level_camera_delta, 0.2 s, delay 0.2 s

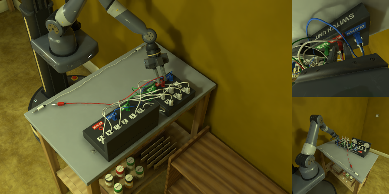R 105 1263 1214, 30 79 -54, 88 -1 48, 23. Base. Camera 2144, 2 75 66, 100 -2 0

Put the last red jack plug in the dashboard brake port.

R461447528503497505504 B500500500
